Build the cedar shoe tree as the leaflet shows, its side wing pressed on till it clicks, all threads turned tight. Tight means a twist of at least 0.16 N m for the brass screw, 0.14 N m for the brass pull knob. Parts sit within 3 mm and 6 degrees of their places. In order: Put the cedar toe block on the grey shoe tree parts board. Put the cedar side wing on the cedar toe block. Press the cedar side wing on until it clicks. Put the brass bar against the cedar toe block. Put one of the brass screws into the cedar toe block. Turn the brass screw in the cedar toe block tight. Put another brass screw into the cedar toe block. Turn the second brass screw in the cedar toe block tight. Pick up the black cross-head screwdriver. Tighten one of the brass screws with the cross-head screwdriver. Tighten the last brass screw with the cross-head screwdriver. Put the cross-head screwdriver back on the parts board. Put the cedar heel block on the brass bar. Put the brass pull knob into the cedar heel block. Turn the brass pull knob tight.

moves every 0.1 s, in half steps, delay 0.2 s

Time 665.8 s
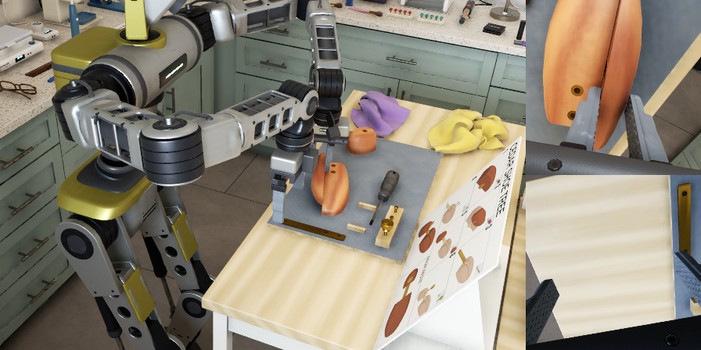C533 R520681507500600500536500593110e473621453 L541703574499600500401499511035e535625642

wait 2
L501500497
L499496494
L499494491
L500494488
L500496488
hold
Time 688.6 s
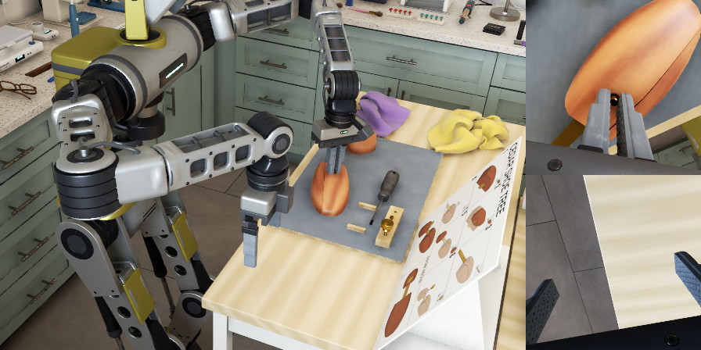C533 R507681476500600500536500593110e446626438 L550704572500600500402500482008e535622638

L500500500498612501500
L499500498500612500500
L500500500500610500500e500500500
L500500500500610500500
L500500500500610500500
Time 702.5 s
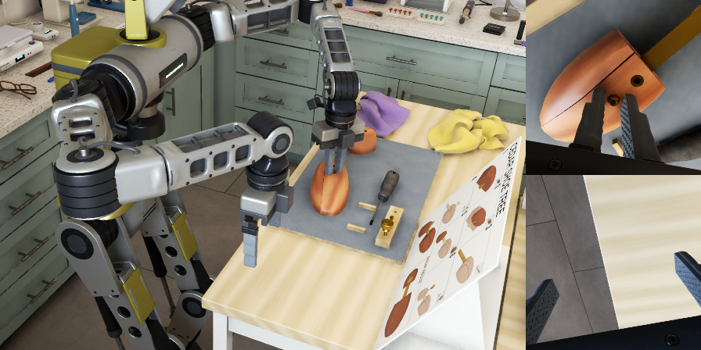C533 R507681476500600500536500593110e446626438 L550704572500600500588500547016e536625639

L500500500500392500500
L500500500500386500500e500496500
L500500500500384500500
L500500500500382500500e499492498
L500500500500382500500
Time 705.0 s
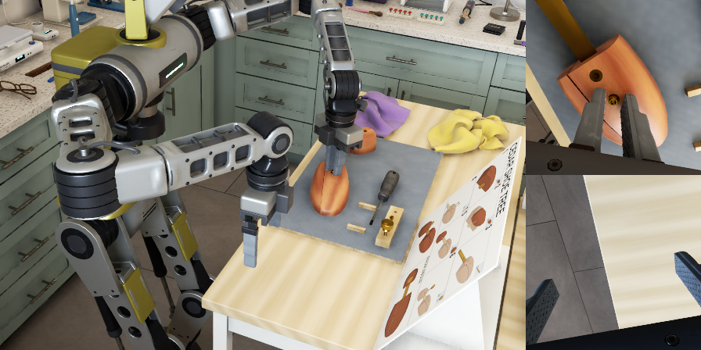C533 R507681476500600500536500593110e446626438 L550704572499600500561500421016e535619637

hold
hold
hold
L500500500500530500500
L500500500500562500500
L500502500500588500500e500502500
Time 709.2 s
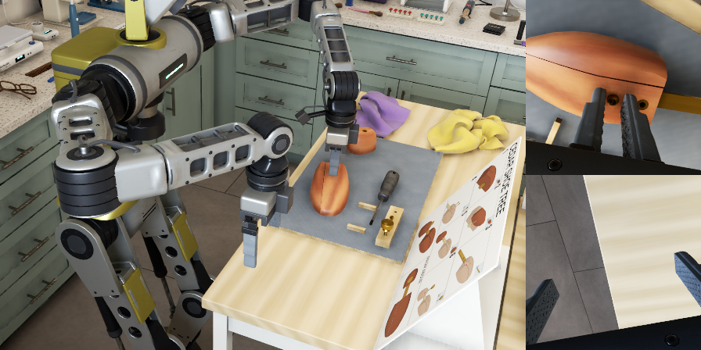C533 R507681476500600500536500593110e446625438 L550704572500600500496500600016e536624639

L500500500500384500500e500490496
L500500500500384500500
L500500500500384500500
L500500500500384500500
L500500500500384500500e499492498
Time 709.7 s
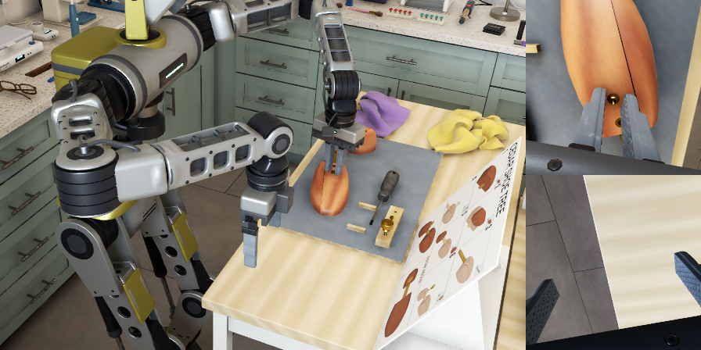C533 R507681476500600500536500593110e446625438 L550704572500600500409500542016e536623638

L500500500500382500500
L500500500500382500500
L500500500500384500500e499492498
L500500500500384500500
L499500498500384500500
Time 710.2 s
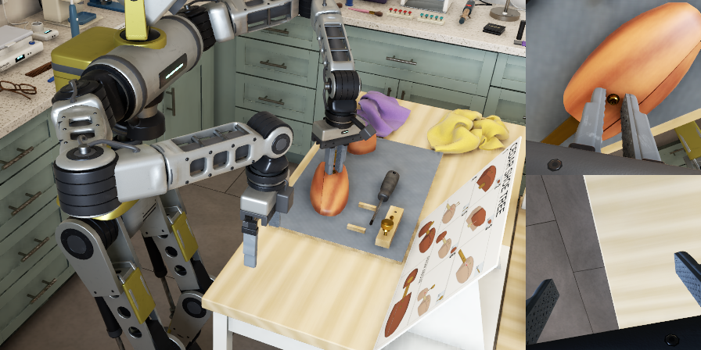C533 R507681476500600500536500593110e446625438 L550704572499600500422500438016e535621638

L500500500500384500500e500492496
L500500500500384500500
L500500500500386500500
L500500500501404502500
L500500500500428500500e499488494
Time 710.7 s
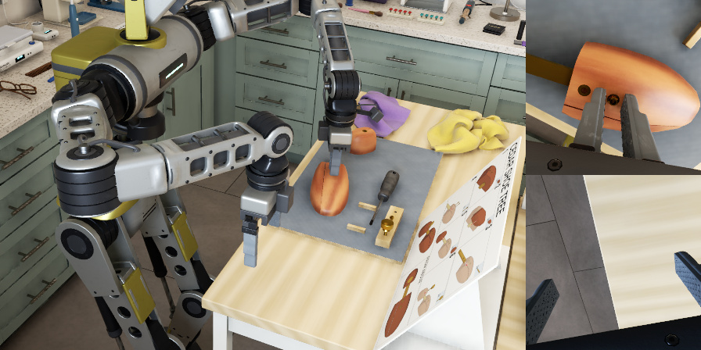C533 R507681476500600500536500593110e446625438 L550704572500600500509500400016e535620637

L500500500500454500500
L500500500500476500491
L500500500500490500500
hold
hold
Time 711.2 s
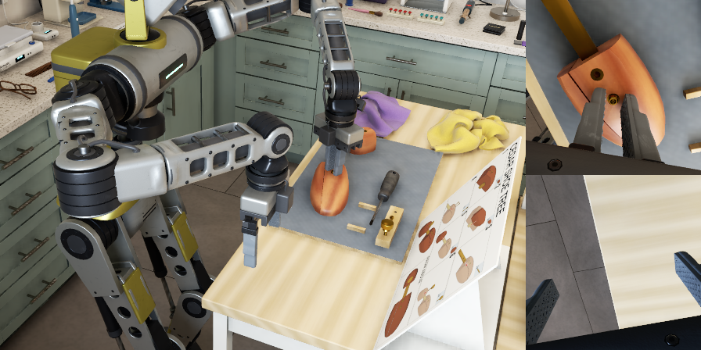C533 R507681476500600500536500593110e446625438 L550704572500600500564500423008e535618636

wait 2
L500500500500528500500
L500502500500562500500
L500502500500588500500
L500502500500606500500
L500502500500616500500
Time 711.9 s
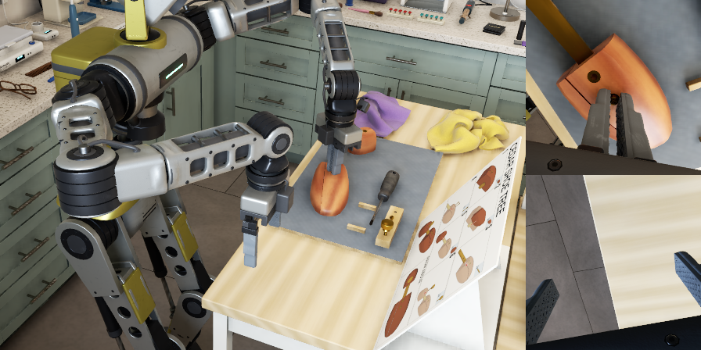C533 R507681476500600500536500593110e446625438 L550704572500600500546500411008e535619637

L500502500500616500500e502506499
L500502500500616500500
L500502500500616500500
L500502500500616500500e500506504
L500502500498618501500
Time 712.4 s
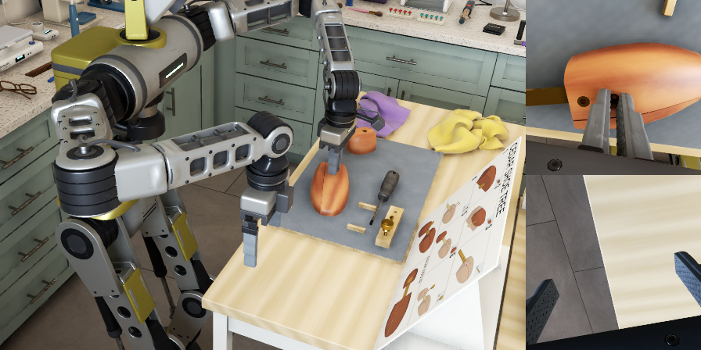C533 R507681476500600500536500593110e446625438 L550704572500600500437500423008e536622637

L500502500498618501500e499502503
L500502500500616500500
L500502500500616500500
L500502500498616501500
L500502500498616501500e499500503
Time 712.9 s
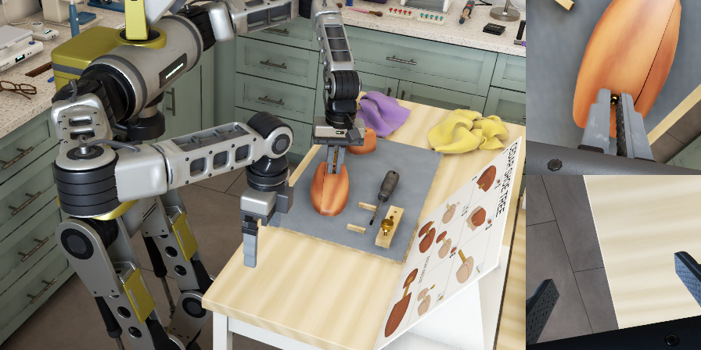C533 R507681476500600500536500593110e446625438 L550704572500600500402500521008e536623638

L500502500500616500500
L500502500500618500500
L500502500500618500500
L500502500500616500500e501506502
L500502500500616500500
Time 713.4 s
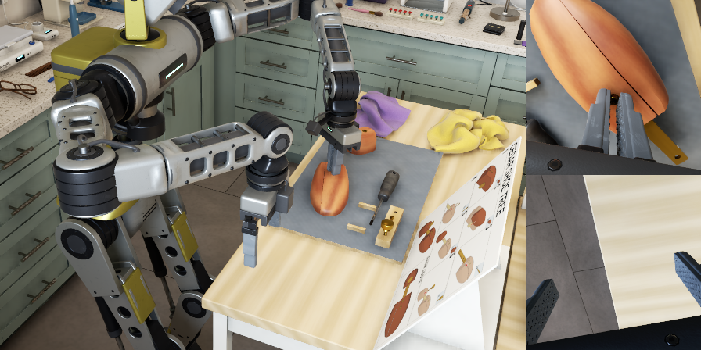C533 R507681476500600500536500593110e446625438 L550704572499600500475500597008e536624639

L500502500500616500500e500500500
L500502500500612500500
L500500500500594500500
L500500500500572500500
L500500500500548500500
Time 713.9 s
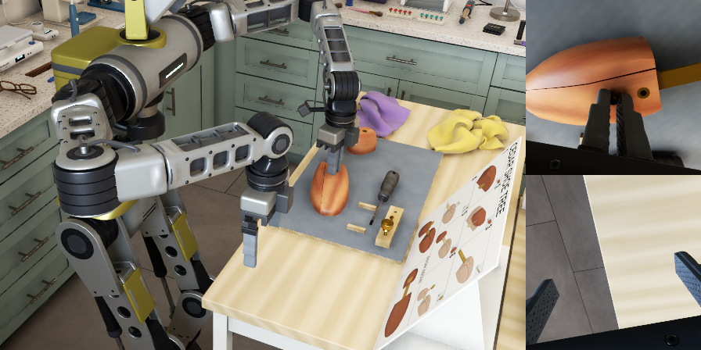C533 R507681476500600500536500593110e446625438 L550704572500600500572500569008e536625639

L500500500500526500500
L500500500500510500500
hold
hold
L500500500500500500514
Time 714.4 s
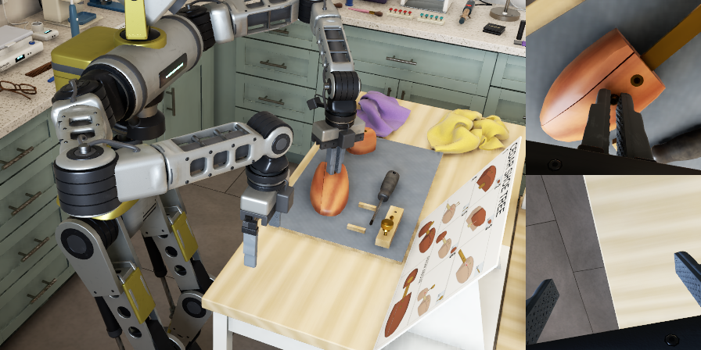C533 R507681476500600500536500593110e446625438 L550704572500600500590500543008e536626639

hold
hold
hold
L502492496500498500500
L507480489500494500500
L522476471500478500500
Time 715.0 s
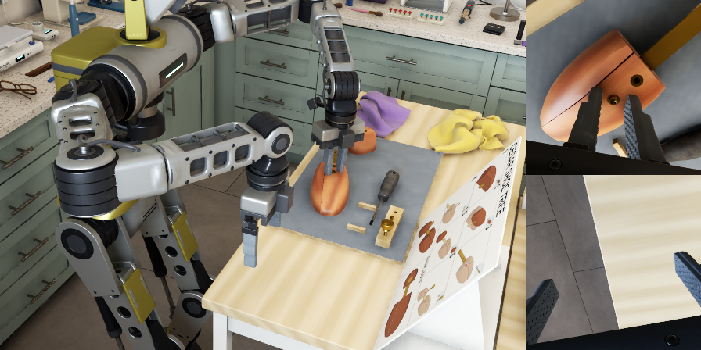C533 R507681476500600500536500593110e446625438 L550704572500600500590500544022e536625639

L544482444500456500500e516488440
L562488420500438500506e521494412
L572490405500428500500e518502395
L575492401500424500500
L575492406499426498500
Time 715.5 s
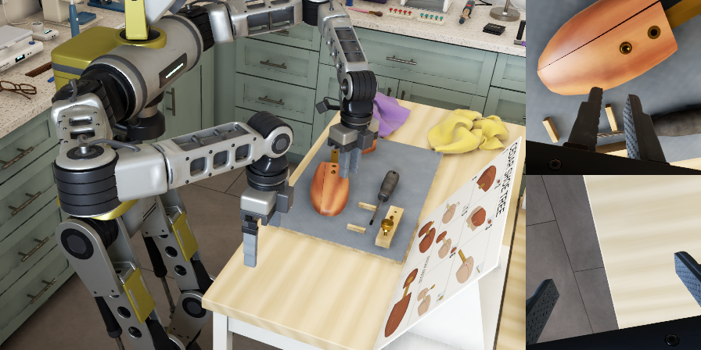C533 R507681476500600500536500593110e446625438 L561699558500600500568500573028e540624621

L565502416499436498500
L547520438499452498500
L529534462499470498500
L515538487
L506532499
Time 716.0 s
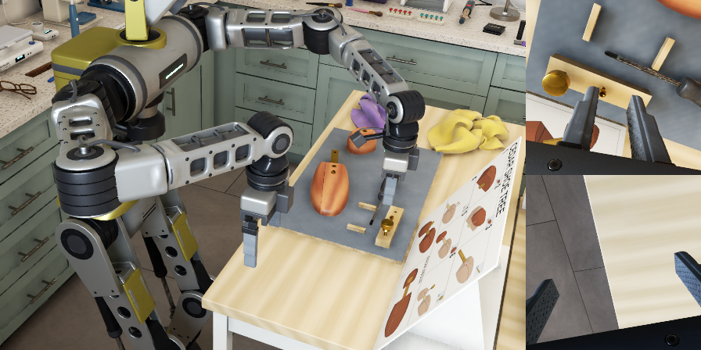C533 R507681476500600500536500593110e446625438 L577700537499600500517500599028e539631595

hold
L500504500500500500500
hold
hold
L502508499
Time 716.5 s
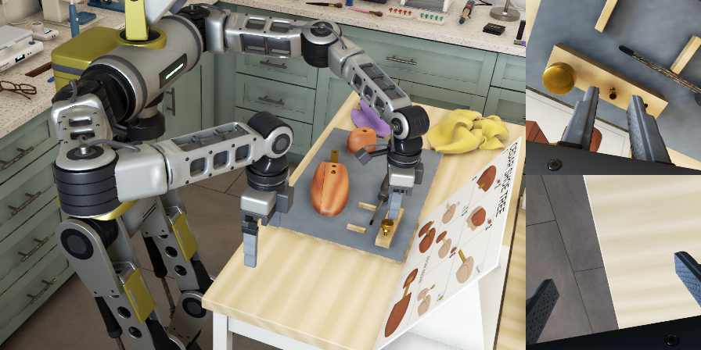C533 R507681476500600500536500593110e446625438 L578706536500600500514500599028e538634594

L502516499
L500516500
L500514500
hold
hold
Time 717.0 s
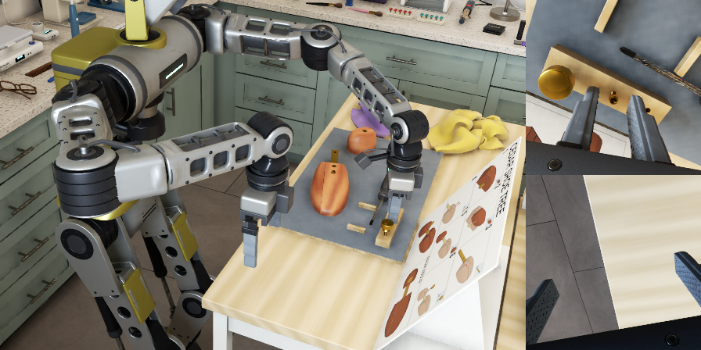C533 R507681476500600500536500593110e446625438 L578709536500600500514500599028e538636593

hold
L500500500500500500480
hold
hold
hold
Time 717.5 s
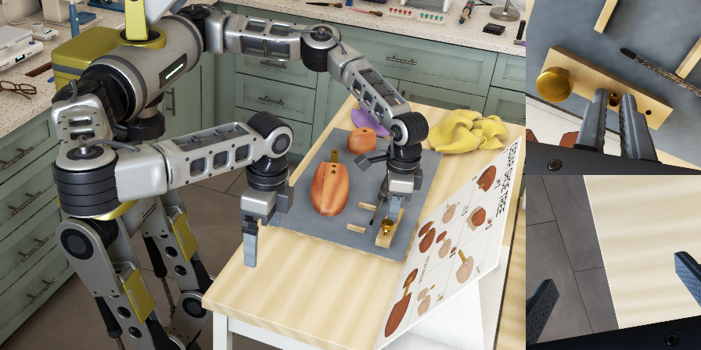C533 R507681476500600500536500593110e446625438 L578709536500600500514500599008e538636593

hold
L500500500500500500497
L500500500500500500506
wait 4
L500482500
L501462502
L498436504
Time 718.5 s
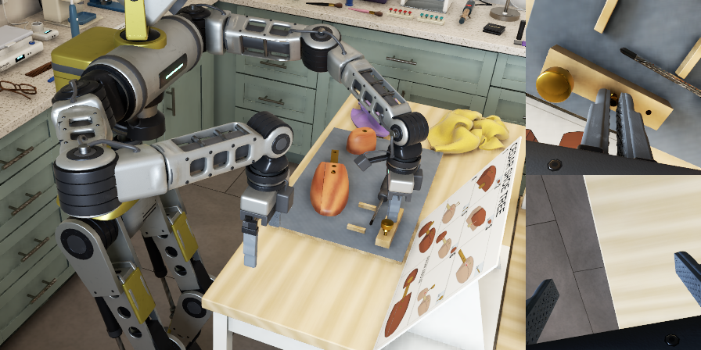C533 R507681476500600500536500593110e446625438 L578709536500600500514500599008e538636593

L493422508500494500500
L482438529500470500500
L469464550500442500500e507452568
L459482565501424502500e502454580
L453490571501416502500
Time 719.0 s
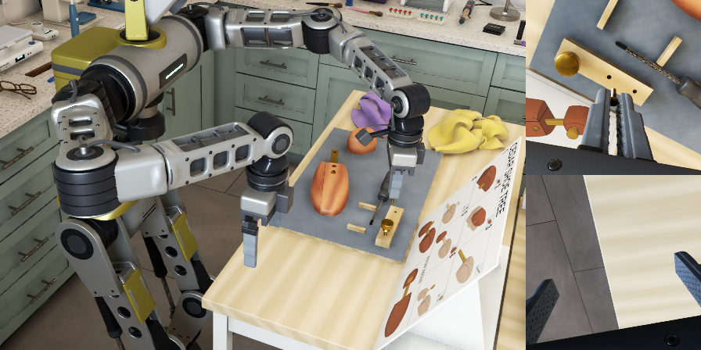C533 R507681476500600500536500593110e446625438 L575693540500600500499500600008e539624604

L453494574501414502500
L454494575501416502500
L452494576500416500500
L452494576500414500500e476472579
L454494573501414502500e472474572
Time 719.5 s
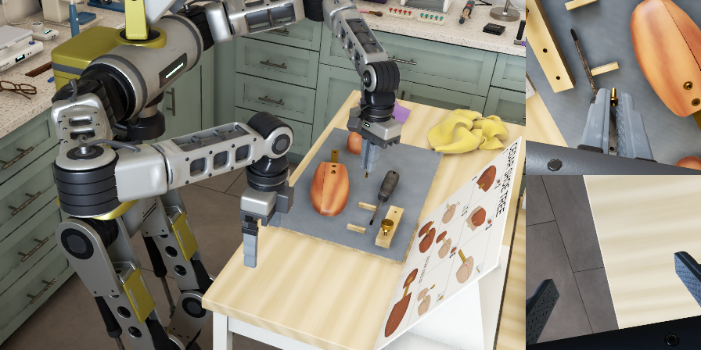C533 R507681476500600500536500593110e446625438 L563690560500600500429500570008e537615627

L457498569501418502500e472484567
L463514556501434502500e480504558
L473530541501456502500e491526544
L487536521501478502500
L497534506
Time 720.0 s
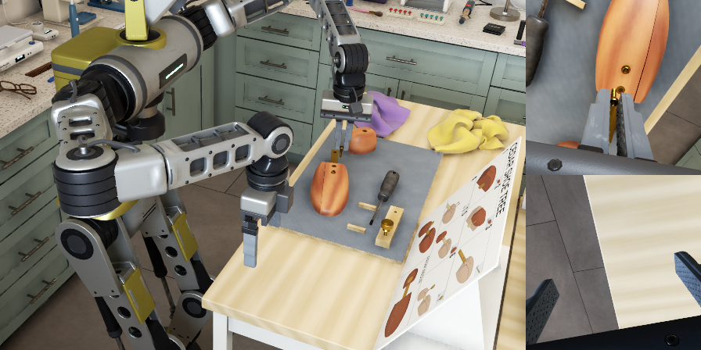C533 R507681476500600500536500593110e446625438 L552690576500600500401500511008e531612641

L500522500
hold
hold
hold
L502500499498500497500
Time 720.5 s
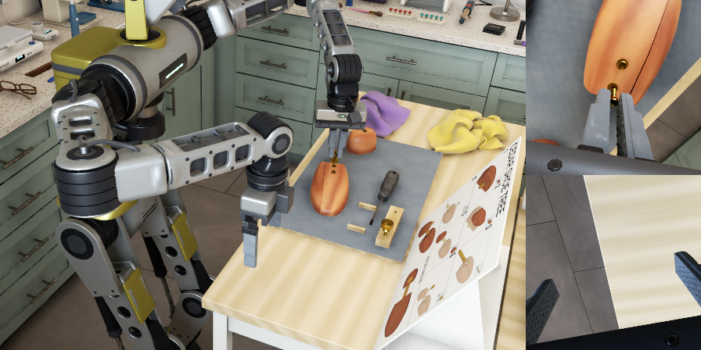C533 R507681476500600500536500593110e446625438 L550697579499600500400499502008e532617644

L503502501497498495500
L501506502497498495500
L500508500
L500508500499500498500
L500508500
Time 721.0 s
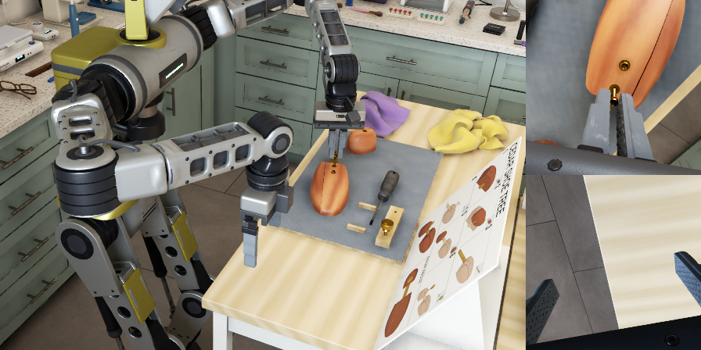C533 R507681476500600500536500593110e446625438 L551698579503600498400503501008e531617645

L499510503
L501510502
L500510500e503514501
L500510500e504520502
L500510500e503514501
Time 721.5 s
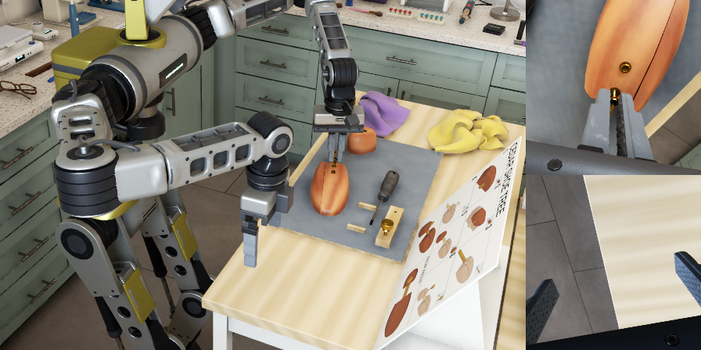C533 R507681476500600500536500593110e446625438 L551701579503600498400503501008e532619645

L500510500e502508496
L500510500e502506499
L500510500e502504496
L500508500e502504499
Le502506499
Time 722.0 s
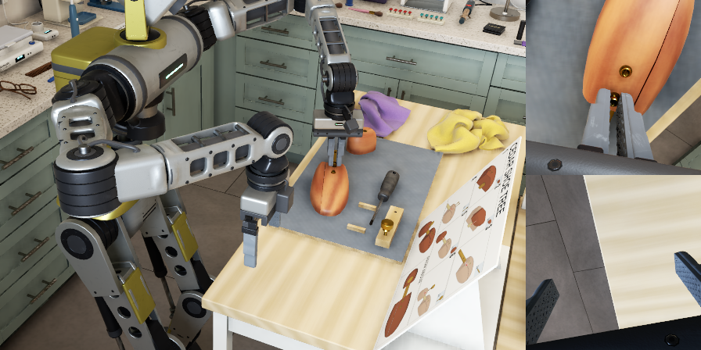C533 R507681476500600500536500593110e446625438 L551703579503600498400503501008e532621645

hold
hold
hold
L500502500500500500510
L500502500500500500508
hold
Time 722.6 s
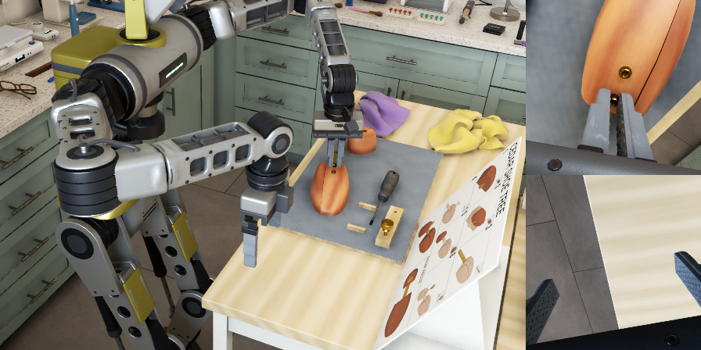C533 R507681476500600500536500593110e446625438 L551704579503600498400503501008e532622645

hold
L500498500501500502500
L500496500503500505500
L500496500503500505491
hold
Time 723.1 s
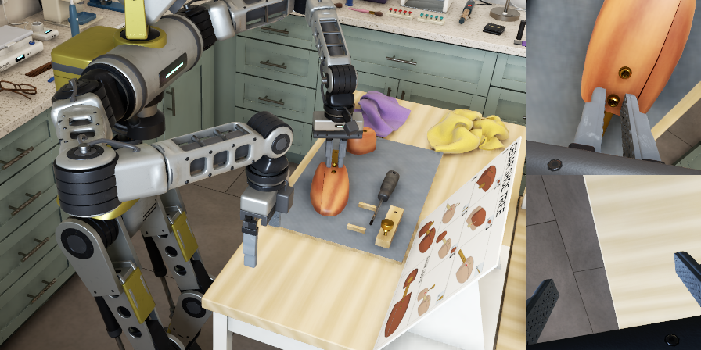C533 R507681476500600500536500593110e446625438 L551704579503600498400503501016e533622645

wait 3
L500500500
hold
L500502500
hold
hold
L500500500500528500500
L500500500500560500500
L500502500500584500500
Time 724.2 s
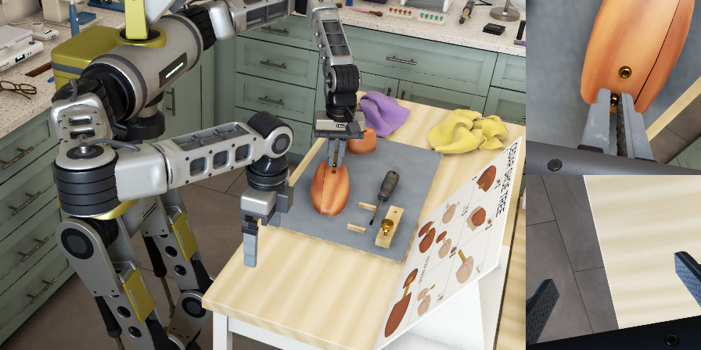C533 R507681476500600500536500593110e446625438 L551703579500600500400500501008e533622644

L500502500500602500500e500500500
L500500500500610500500
L500500500500612500500
L500502500500612500500
L500502500500610500500e500500500
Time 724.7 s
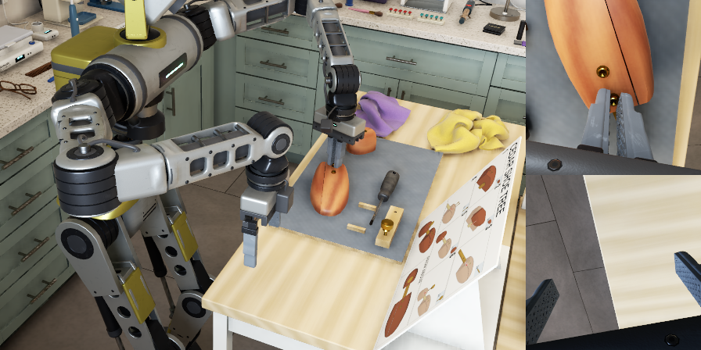C533 R507681476500600500536500593110e446625438 L551703579500600500439500579008e533623645

L500500500500610500500
L500500500502612499500
L500502500500612500500
L500500500500608500500e500500500
L500500500500590500500
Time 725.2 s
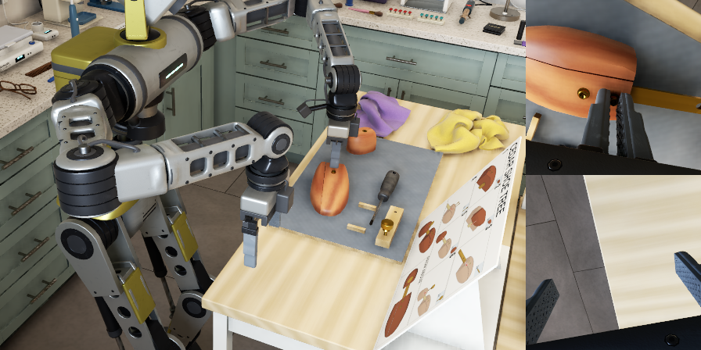C533 R507681476500600500536500593110e446625438 L551703579500600500538500592008e533625645

L500500500500568500500
L500498500500544500500
L500498500500524500508
L500498500500510500500
hold
